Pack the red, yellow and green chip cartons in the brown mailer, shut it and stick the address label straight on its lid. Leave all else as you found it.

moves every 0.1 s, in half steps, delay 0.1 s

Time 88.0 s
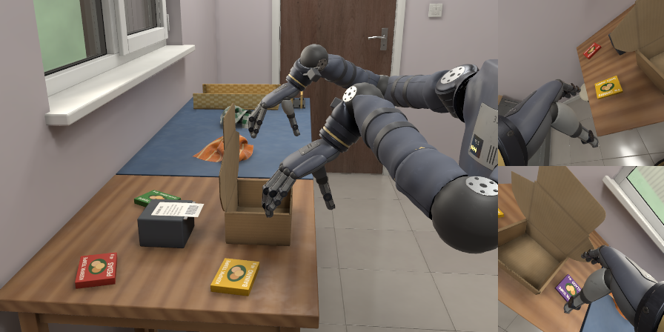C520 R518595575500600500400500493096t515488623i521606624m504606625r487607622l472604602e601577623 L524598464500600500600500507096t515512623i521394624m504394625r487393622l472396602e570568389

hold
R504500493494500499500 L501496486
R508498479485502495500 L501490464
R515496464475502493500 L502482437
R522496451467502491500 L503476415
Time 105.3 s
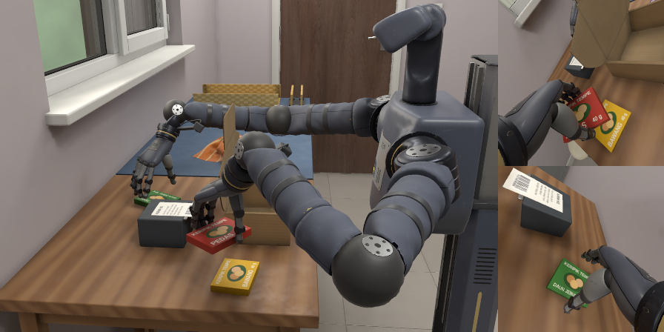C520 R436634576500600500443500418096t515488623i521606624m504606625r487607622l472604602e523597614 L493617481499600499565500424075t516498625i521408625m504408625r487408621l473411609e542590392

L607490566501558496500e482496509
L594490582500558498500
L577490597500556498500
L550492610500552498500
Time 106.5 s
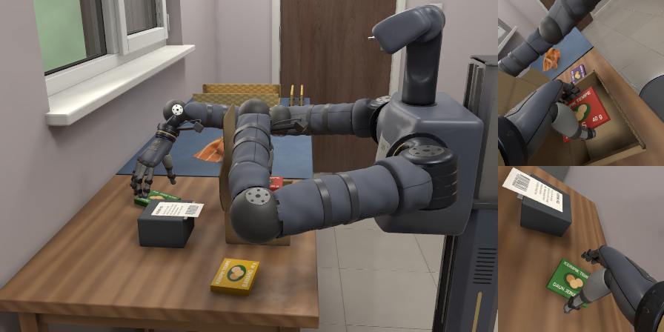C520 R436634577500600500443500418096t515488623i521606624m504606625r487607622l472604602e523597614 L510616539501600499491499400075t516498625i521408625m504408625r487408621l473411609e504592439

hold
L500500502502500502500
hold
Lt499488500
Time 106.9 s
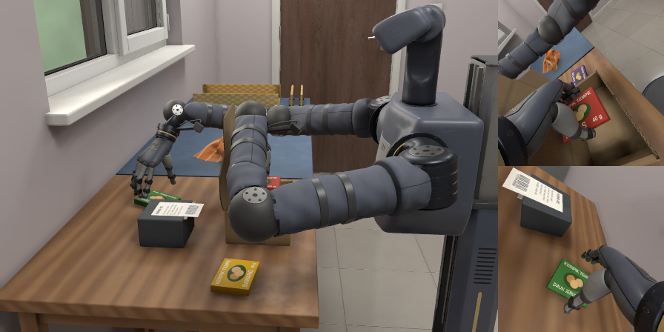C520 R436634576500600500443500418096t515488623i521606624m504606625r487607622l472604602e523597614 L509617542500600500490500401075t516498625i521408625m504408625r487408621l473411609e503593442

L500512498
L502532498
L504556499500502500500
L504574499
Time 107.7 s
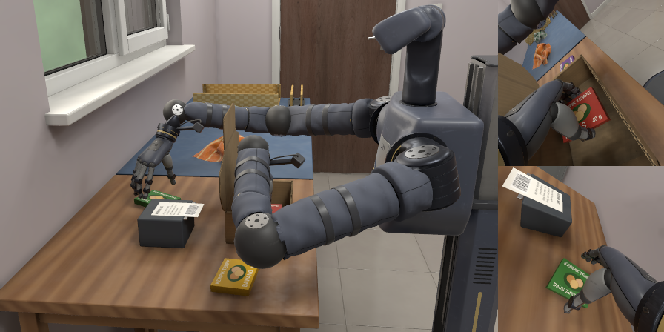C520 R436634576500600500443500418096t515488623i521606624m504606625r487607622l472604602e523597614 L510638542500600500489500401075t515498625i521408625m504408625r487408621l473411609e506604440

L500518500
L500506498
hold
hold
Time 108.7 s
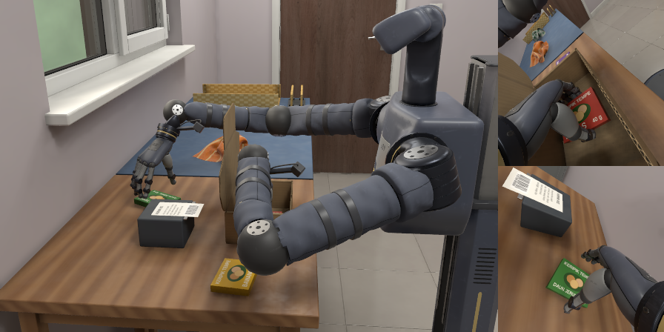C520 R436634576500600500443500418096t515488623i521606624m504606625r487607622l472604602e523597614 L510642541500600500489500401078t515500624i521408625m504407625r487407621l473410609e507607440

Lt500507500i500492500m500492500r500492500l500490496
Lt500511499i500492500m500489500r500488500l500490496
Li500493500r500491500l499490495
Li500496499
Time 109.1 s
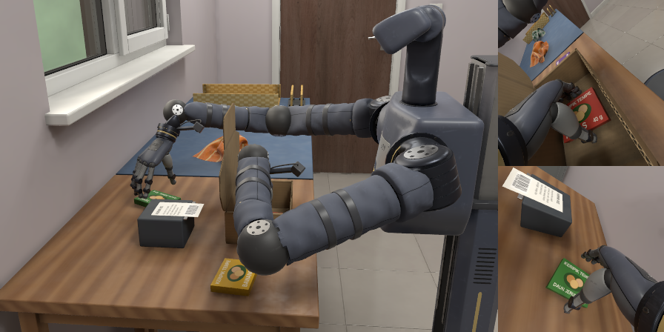C520 R436634576500600500443500418096t515488623i521606624m504606625r487607622l472604602e523597614 L510642542500600500489500401096t515510624i521397625m504396626r487395622l473400605e507607440

hold
hold
hold
L500490500
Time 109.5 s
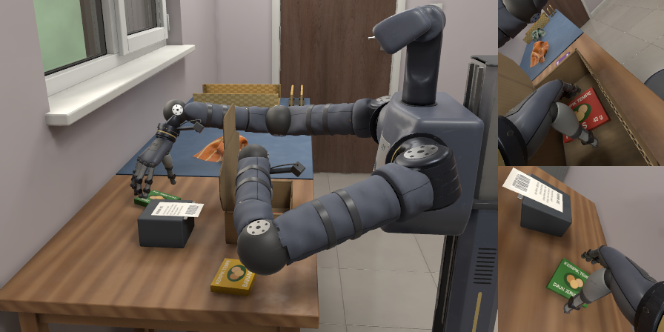C520 R436634576500600500443500418096t515488623i521606624m504606625r487607622l472604602e523597614 L510642542500600500489500401096t515512623i521394624m504394625r487393622l472396603e507607440

L500474500
L500454500
L500432500e491460506
L502416490500494500500e491446494
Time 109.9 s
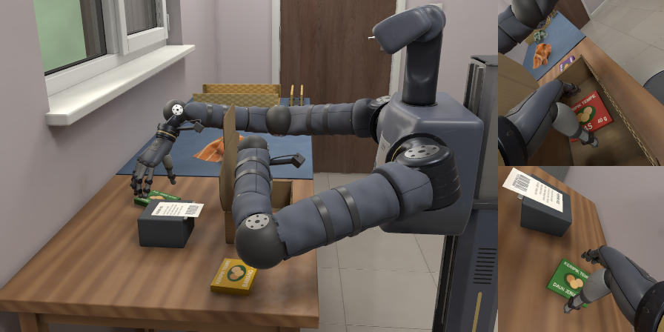C520 R436634576500600500443500418096t515488623i521606624m504606625r487607622l472604602e523597614 L510633541500600500489500401096t515512623i521394624m504394625r487393622l472396603e506602440

L506408471500486500500
L512412441500474498500
L516420418500462498500
L517430403498454500500
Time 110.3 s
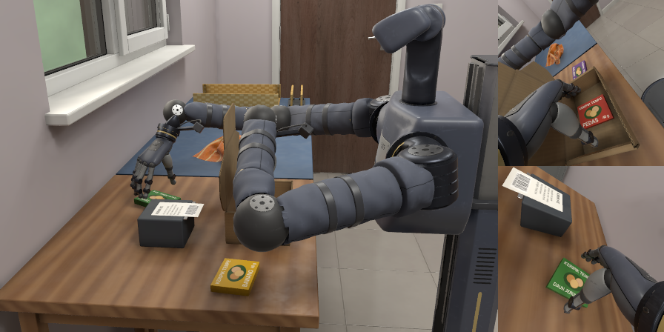C520 R436634577500600500443500418096t515488623i521606624m504606625r487607622l472604602e523597614 L511616533500600501503501400096t515512623i521394624m504394625r487393622l472396603e506593435

L518436398498450500500
L513442394498448500500
L503448391498446500500
L487462389500446498500
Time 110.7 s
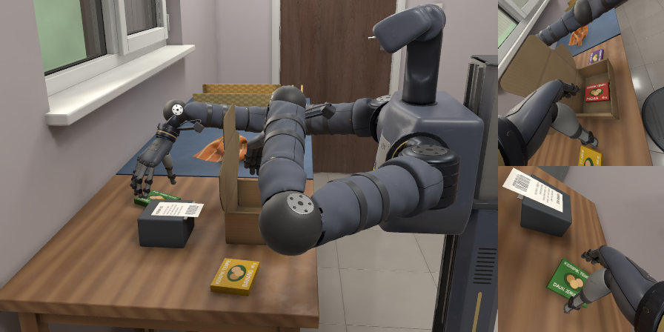C520 R436634577500600500443500418096t515488623i521606624m504606625r487607622l472604602e523597614 L514602510500600500540500408096t515512623i521394624m504394625r487393622l472396603e516583415

L467480389500444498500e585486421
L445500397498446500500
L429520408498452500500
L416536420498456500500
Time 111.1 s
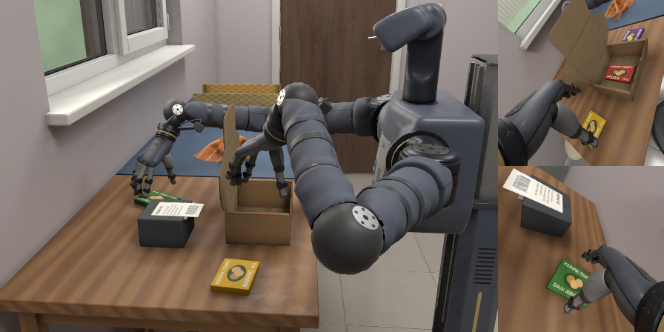C520 R436634576500600500443500418096t515488623i521606624m504606625r487607622l472604602e523596614 L505599487500600501573501432096t515512623i521394624m504394625r487393622l472396603e534580398

L410544431498458500500
L405548442498462500500
L402552458500466502500
L408550471500470502500
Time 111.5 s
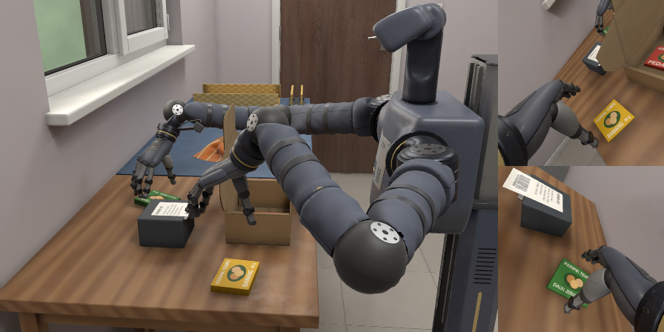C520 R436634576500600500443500418096t515488623i521606624m504606625r487607622l472604602e523597614 L483610472501600501592500460096t515512623i521394624m504394625r487393622l472396603e540586393

L418546480498474502500
L434536485500480502500e479508514
L453528491500486502500
L471516494500492502500
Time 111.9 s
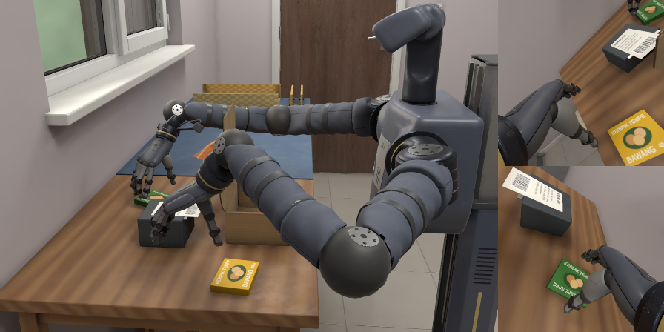C520 R436634576500600500443500418096t515488623i521606624m504606625r487607622l472604602e523597614 L468618468500600500597500475096t515512623i521394624m504394625r487393622l472396603e536588396

hold
L498502500500498500500
hold
hold
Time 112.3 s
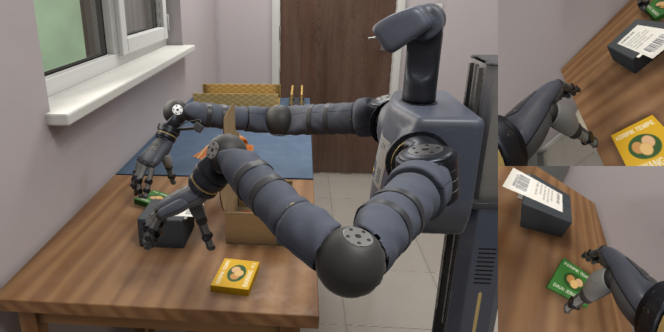C520 R436634576500600500443500418096t515488623i521606624m504606625r487607622l472604602e523597614 L467619468500600500597500477096t515512623i521394624m504394625r487393622l472396603e535589397

R500514500
R500526500
R500534502
R500532502
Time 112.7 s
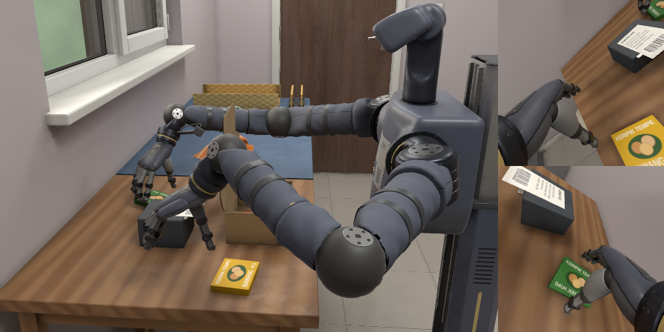C520 R436639577500600500443500418096t515488623i521606624m504606625r487607622l472604602e523599614 L467619468500600500597500477096t515512623i521394624m504394625r487393622l472396603e535589397

R500528500
R500518500
R500508500
hold
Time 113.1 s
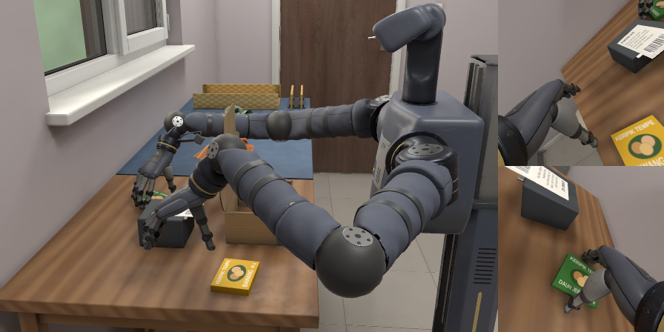C520 R436643577500600500443500418096t515488623i521606624m504606625r487607622l472604602e524601613 L467619468500600500597500477096t515512623i521394624m504394625r487393622l472396603e535589397

R500500500
hold
Rt500504501i500496501m500496500r500496500l500497502
Rt500512501i500488501m500488500r500488500l500491505
Rt500510501i500487501m500488500r500488500
Rt500512500i500489500m500488500r500488500l501491504
Rt500503500i499500500m500499500r500494500
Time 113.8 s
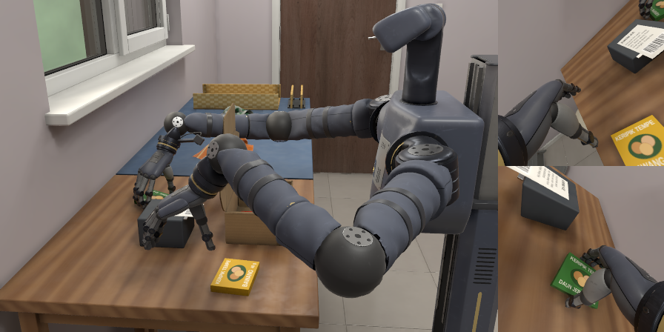C520 R435643577500600500443500418083t515498624i521594626m504596625r488596622l472597606e524601613 L467619468500600500597500477096t515512623i521394624m504394625r487393622l472396603e535589397

Rt500507501i500498500m500499500r500496500l500496502
Rt500512501i500496501r500499500
Rm500498500
Rt500512500i500494500m500497500r500498500
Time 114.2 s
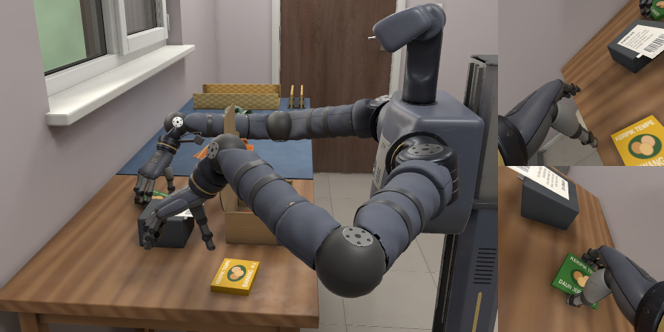C520 R435643577500600500443500418076t516502625i521593626m504593625r487592622l472590609e524601613 L467619468500600500597500477096t515512623i521394624m504394625r487393622l472396603e535589397

hold
R500498500t499510500l500501500
R500484500
R502468502
R511452516500496500500i500494501
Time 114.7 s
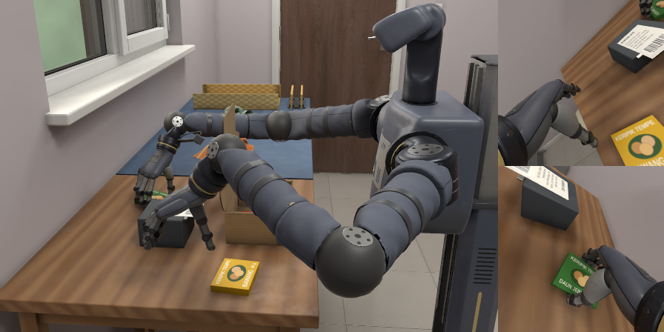C520 R435641577500600500443500418076t515502624i521592625m504593625r487592622l472590609e524600614 L467619468500600500597500477096t515512623i521394624m504394625r487393622l472396603e535589397

R524442535500494500500
R539444561500490500500
R555452580500486500500
R570456587498484500500e551488573
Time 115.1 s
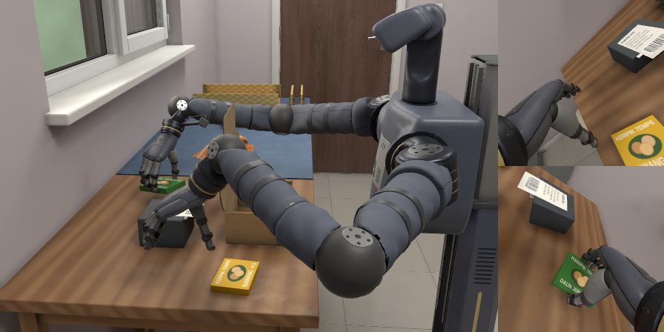C520 R440631584500600500446500416076t515502624i521593626m504593625r487591622l472590609e527597620 L467619468500600500597500477096t515512623i521394624m504394625r487393622l472396603e535589397

R583462584498482498500t501510501r500498500e562488576
R599470569500482498500
R610476550500484500500
R620482534500484500500
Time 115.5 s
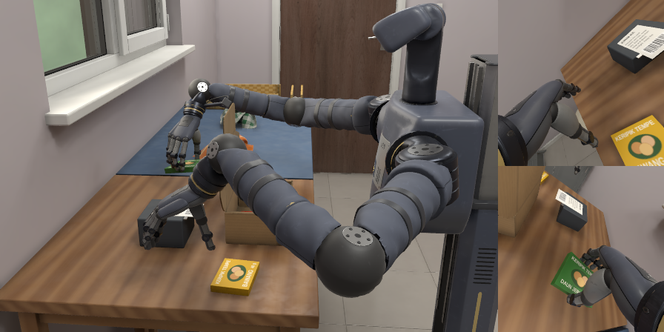C520 R461622602499600500459500409076t515503625i521593626m504593625r487589622l472590609e545596640 L467619468500600500597500477096t515512623i521394624m504394625r487393622l472396603e535589397

R624484525500484498500t501510500r500498500
R626488515498486498500
R625490508498486498500e600488549
R626492501498486498500e602480541
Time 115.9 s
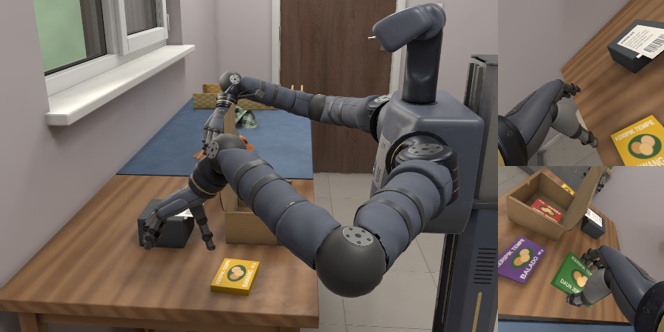C520 R488619607499600500469500405075t516503625i521593626m504593625r487587622l472590609e567595652 L467619468500600500597500477096t515512623i521394624m504394625r487393622l472396603e535589397

R626494492498486498500e604474533
R624494480498486498500e599468524
R617492464500486498500e592464518 L500500500
R596492436500486498500
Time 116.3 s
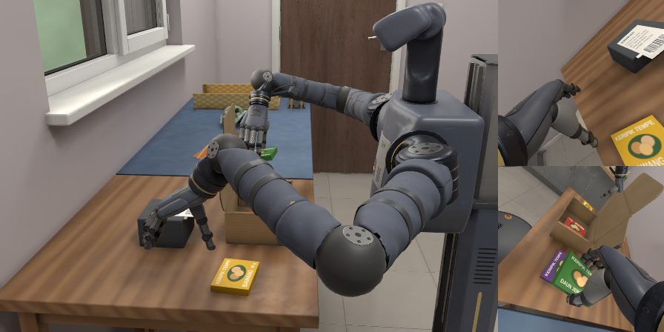C520 R511618605499600500478500402075t516503625i521593626m504593625r487587622l472590609e584591657 L467619468500600500597500477096t515512623i521394624m504394625r487393622l472396603e535588397

R571492408498488498500
R530492388498490498500
R496494379
R469496380498496500500
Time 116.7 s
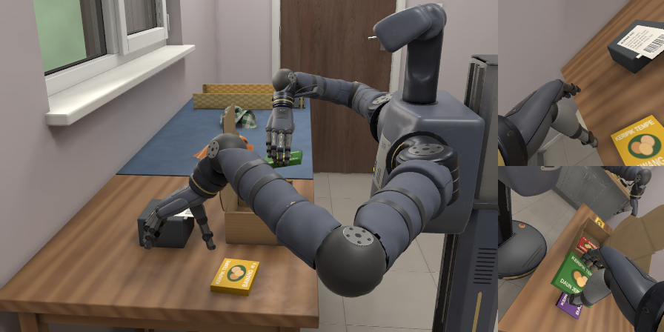C520 R526616588500600501487501401075t516503625i521593626m504593625r487587622l472590609e586589658 L467619468500600500597500477096t515512623i521394624m504394625r487393622l472396603e535589397

R456496381e361530450
R452496384e367518439
R452498391e381512431
R456502404e403508434
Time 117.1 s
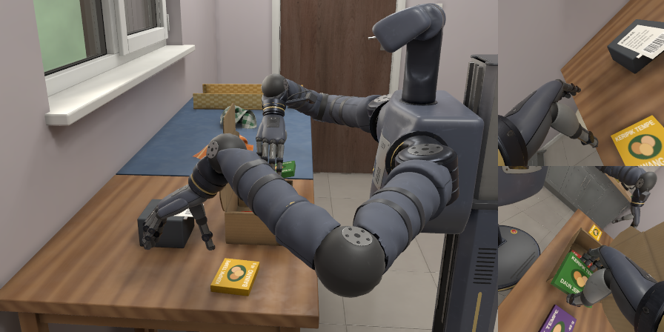C520 R517615559500600501489501401075t516503625i521593626m504593625r487587622l472590609e550596644 L467619468500600500597500477096t515512623i521394624m504394625r487393622l472396603e535589397

R463504419498498500500
R473508442
R483510462
R492508480
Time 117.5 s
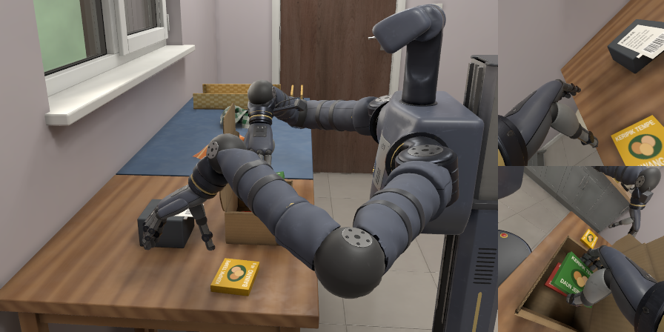C520 R509617543501600500490500401075t516503625i521593626m504593625r487587622l472590609e538598634 L467619468500600500597500477096t515512623i521394624m504394625r487393622l472396603e535589397

hold
R500500500500500502500
hold
R502502502
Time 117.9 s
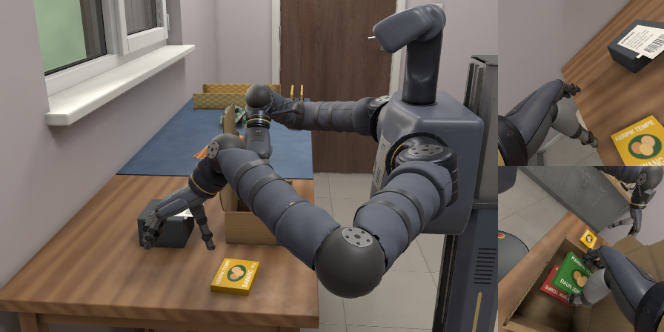C520 R509617541500600500490500401075t516503625i521593626m504593625r487587622l472590609e538598633 L467619468500600500597500477096t515512623i521394624m504394625r487393622l472396603e535589397

R502518502
R502538500
R504556501500498498500
R504568503
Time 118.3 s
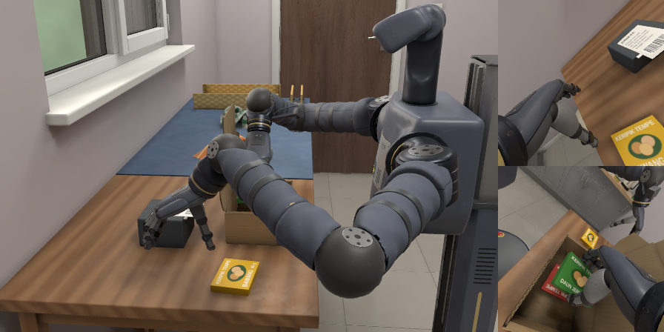C520 R509623542500600500490500401075t516503625i521593626m504593625r487587622l472590609e539602634 L467619468500600500597500477096t515512623i521394624m504394625r487393622l472396603e535589397

R504566503
R504556503i499493501r500501500
R502538500
R500522500
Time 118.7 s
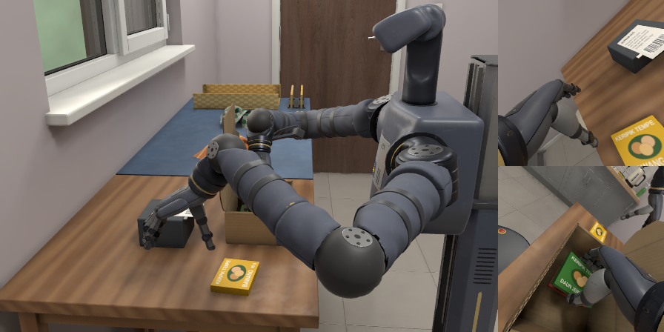C520 R510636542501600500490500400075t516503625i521593626m504593625r488587621l472590609e543608635 L467619468500600500597500477096t515512623i521394624m504394625r487393622l472396603e535589397

R500514500t501511500i499492500m500496500r500499500l500499500
hold
hold
hold
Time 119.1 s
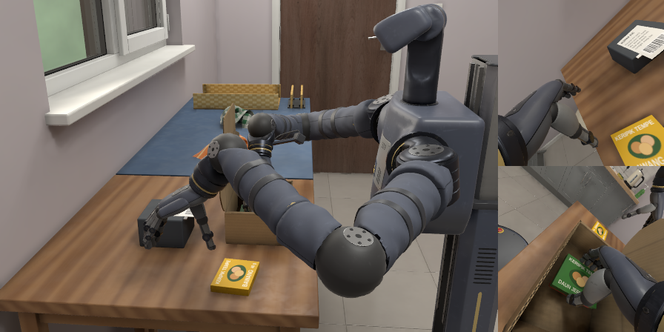C520 R510637542500600499491498400075t516502624i520592625m504592625r488586621l472589609e543608635 L467619468500600500597500477096t515512623i521394624m504394625r487393622l472396603e535589397

Rt500509500i500495500m500498500r500501501
Rt500503500i500498500m500499500
Rt500499500i500501500m500501500r500501500l500501500
Rt500498500i500502500m500502500r500502500
R500510502t500497500i500503500m500504500r500504500l500502499
Rt500496500i500504500m500504500r500506501l500504499
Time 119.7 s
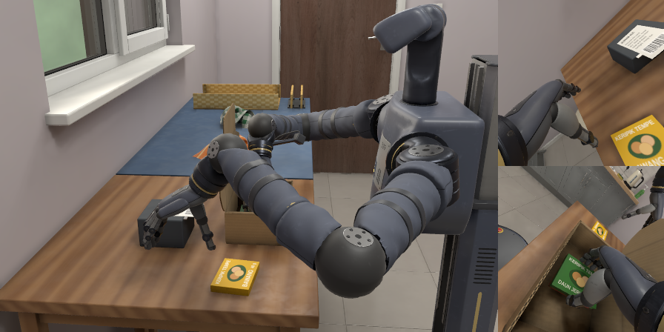C520 R510637542499600498490498400079t516500624i520593625m504593625r488586620l472590609e543608635 L467619468500600500597500477096t515512623i521394624m504394625r487393622l472396603e535589397

Rt500489499i500508500m500511500r500520501l500512495
Ri500508500m500510500r500521501l500512494
Ri501506499r500517499l500509495
Ri501503499m500503500r500505500
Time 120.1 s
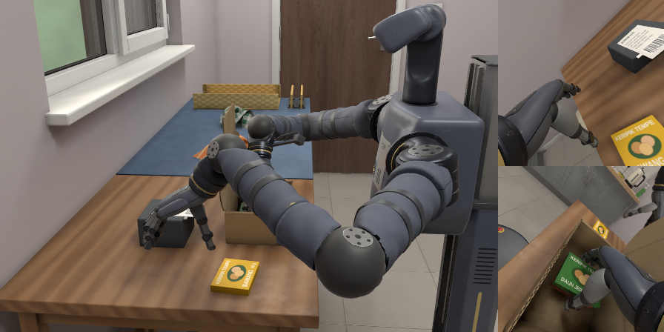C520 R510638542500600500490500400096t516490623i520602625m504604625r488604621l472600604e543609635 L467619468500600500597500477096t515512623i521394624m504394625r487393622l472396603e535589397

Rt499499500r500499500l500501500
Rr500497501l500499501
Ri500501500l500500501
hold
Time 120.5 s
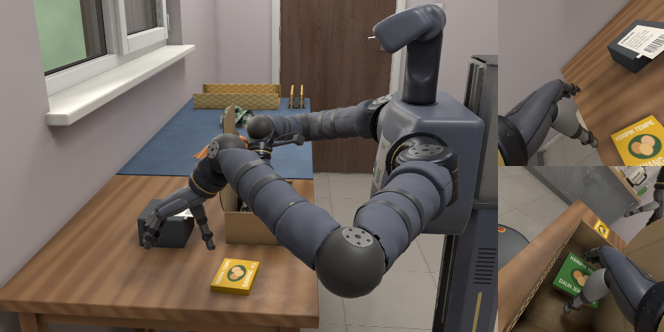C520 R510638542501600500490500400096t515487623i521605624m504606625r488607621l472604603e543608635 L467619468500600500597500477096t515512623i521394624m504394625r487393622l472396603e535589397

hold
hold
R500496500l500502499
R500482500
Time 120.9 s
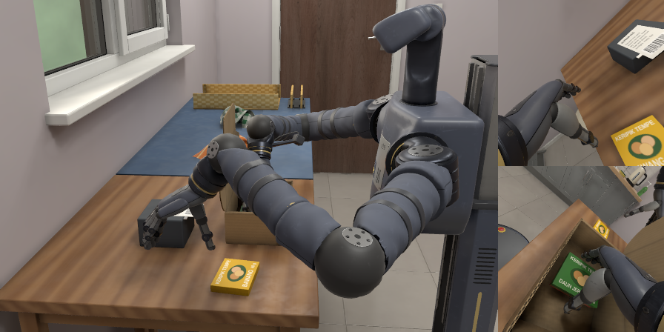C520 R510638542501600500490500400096t515487623i521606624m504606625r488607622l472603603e543608635 L467619468500600500597500477096t515512623i521394624m504394625r487393622l472396603e535589397

R500466500
R500446500
R505428503e486458499
R525422517
